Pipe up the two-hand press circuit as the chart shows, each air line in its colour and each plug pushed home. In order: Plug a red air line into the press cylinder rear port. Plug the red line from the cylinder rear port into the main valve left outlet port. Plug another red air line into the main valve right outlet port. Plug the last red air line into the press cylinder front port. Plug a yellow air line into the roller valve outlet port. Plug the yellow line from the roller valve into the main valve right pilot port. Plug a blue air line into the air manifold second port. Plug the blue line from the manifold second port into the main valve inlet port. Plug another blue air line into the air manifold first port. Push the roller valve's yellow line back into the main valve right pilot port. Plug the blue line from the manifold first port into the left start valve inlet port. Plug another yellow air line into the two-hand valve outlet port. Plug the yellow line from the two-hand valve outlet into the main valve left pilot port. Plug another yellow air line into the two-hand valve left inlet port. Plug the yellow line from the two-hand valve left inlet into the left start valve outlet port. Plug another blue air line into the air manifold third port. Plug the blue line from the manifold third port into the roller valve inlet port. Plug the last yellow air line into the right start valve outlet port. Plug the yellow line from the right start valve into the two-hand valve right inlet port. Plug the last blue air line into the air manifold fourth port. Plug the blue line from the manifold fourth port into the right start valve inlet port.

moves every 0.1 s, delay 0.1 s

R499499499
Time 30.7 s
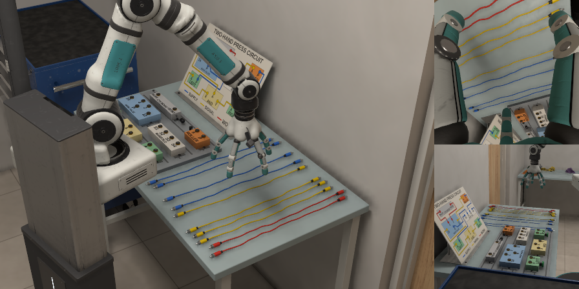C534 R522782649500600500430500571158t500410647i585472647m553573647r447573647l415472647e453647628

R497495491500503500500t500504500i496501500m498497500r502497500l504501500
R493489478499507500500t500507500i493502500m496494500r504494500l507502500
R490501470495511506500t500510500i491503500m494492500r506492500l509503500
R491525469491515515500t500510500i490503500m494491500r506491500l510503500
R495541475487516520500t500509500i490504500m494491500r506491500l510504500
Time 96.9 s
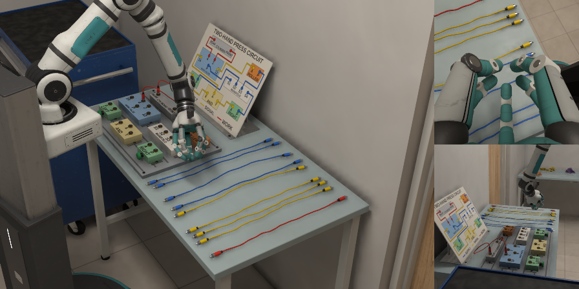C534 R484805679506567426430555545029t500478646i521493646m513518646r486518647l478493646e437674703

R527512442500512514500
R527512442502512513500
R527512443504512512500
R526511443505511510500
R525511443506510508500
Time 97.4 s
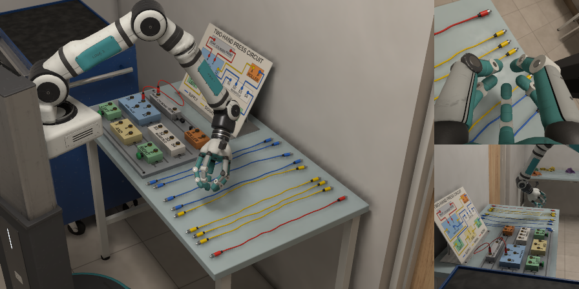C534 R498812647472568433431534564029t500478646i521493646m513518646r486518647l478493646e454689682

R525512444508509506500
R524513445508508504500
R521513451507506502500
R517513459505504500500
R513512468503503498500
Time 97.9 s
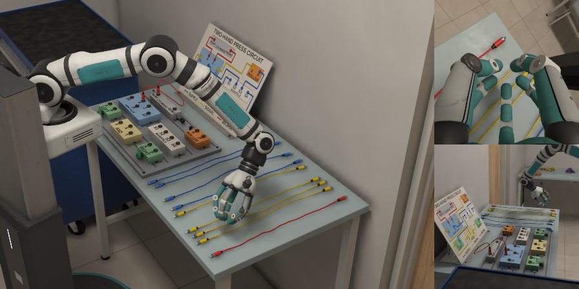C534 R511820619457574448439519577029t500478646i521493646m513518646r486518647l478493646e461707662

R509509476501503497500
R505504487
hold
R499499501499500499500
hold
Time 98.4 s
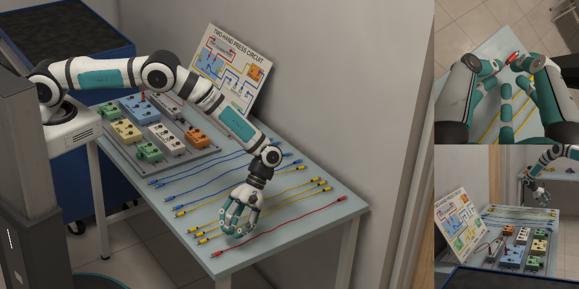C534 R514823613457575450442520579029t500478646i521493646m513518646r486518647l478493646e462712658

R499499500
hold
hold
hold
R498498501
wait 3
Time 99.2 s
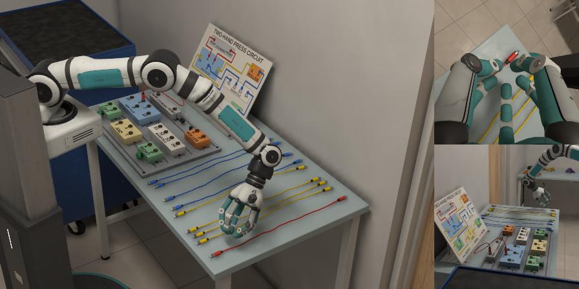C534 R513823613458575450442521579029t500478646i521493646m513518646r486518647l478493646e462712658

R493506495500501500500
R487513490501502500500
R484516488501503500500
R485515489500503500500
R488514491
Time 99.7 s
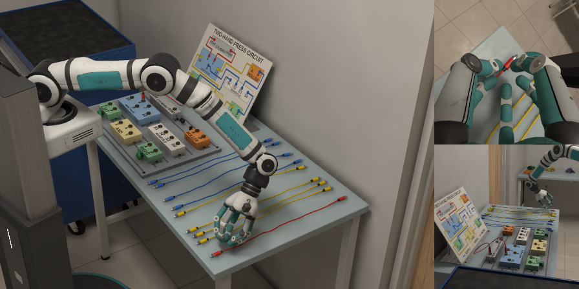C534 R508830608455575452445520581029t500478646i521493646m513518646r486518647l478493646e461714654

R492513493
R495510496
R497506498
R498503499
hold
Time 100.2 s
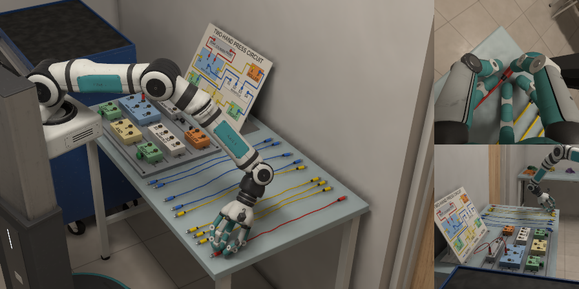C534 R506834606456575452446520581027t500478646i521493646m513518646r489517646l481493645e462717653

Rr497502501
Rl497500502
Rl496500502
R497503500r496503502l495500502
R497504500r495503502l494500502
R497504500l494500503
Rr493504503l492501503
Rr493504504l491501504
Rr492504504
R497504499t500501500i499500500m499499500r495502503l495501503
R498505500t500505500i495501500m497496500r499498502l500502502
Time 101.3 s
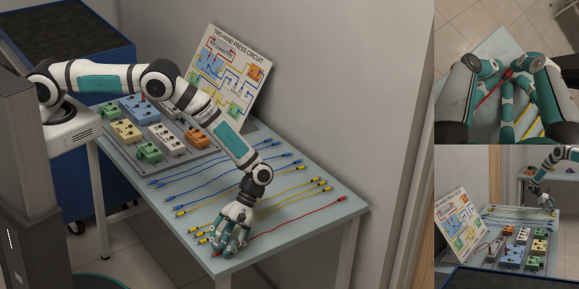C534 R506835606456576452446520581027t500478646i521493646m513518646r490517645l482493645e462717653

Rt500508500i492503500m495493500r501495501l504503501
R498505500t500511500i490504500m494491500r502493501l506504501
R498504501t500504498i494502497m497495497r500496499l502503499
R499503501t500506497i491503495m494492495r502493497l506504497
R499503501t500507496i491503494m493492494r503492496l507505496
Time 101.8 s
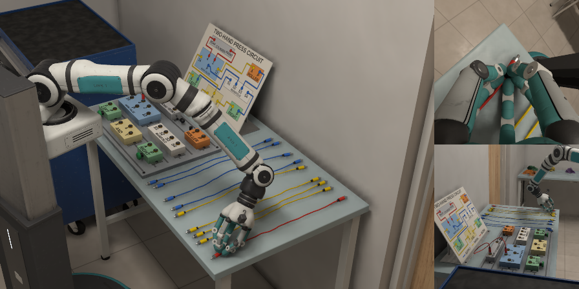C534 R506836607456575452446520581010t500486646i511496645m509511645r496510644l491494644e462719653

R499503502i493503497m494493496r502493498l506505498
R499503502t500505498i495502498m495495497r501495499l504504499
hold
hold
hold
R498502502
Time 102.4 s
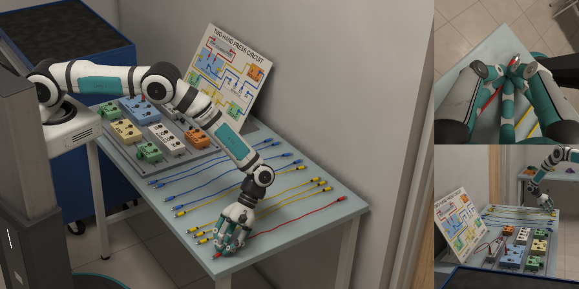C534 R507836607455575451446520581007t500487646i511496645m509509646r497509644l492495645e462720653

R498498502
R498490501
R498474501
R499463500t500502501i501500502m499500501r497501501l499501501
R499474500t500504498i496502498m496495497r502494497l505503497
